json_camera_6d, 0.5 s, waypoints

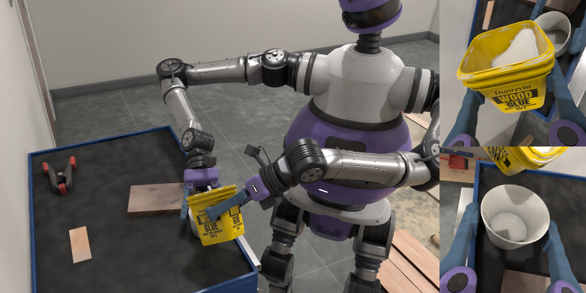R -36 171 989, 11 87 -48, -99 7 -11, 90. L 9 135 869, -76 51 40, 46 -1 89, 85. Camera 729, 0 -83 -56
{"right": {"position": [-0.036, 0.171, 0.989], "rotation": [0.064, -0.485, -0.872, -0.991, 0.068, -0.111], "gripper": 0.090}, "left": {"position": [0.009, 0.135, 0.869], "rotation": [-0.459, -0.860, 0.223, 0.455, -0.013, 0.890], "gripper": 0.085}}

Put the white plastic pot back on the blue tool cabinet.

{"right": {"position": [-0.035, 0.173, 0.985], "rotation": [0.065, -0.486, -0.872, -0.991, 0.068, -0.111], "gripper": 0.074}, "left": {"position": [0.010, 0.134, 0.868], "rotation": [-0.458, -0.860, 0.223, 0.454, -0.011, 0.891], "gripper": 0.072}}
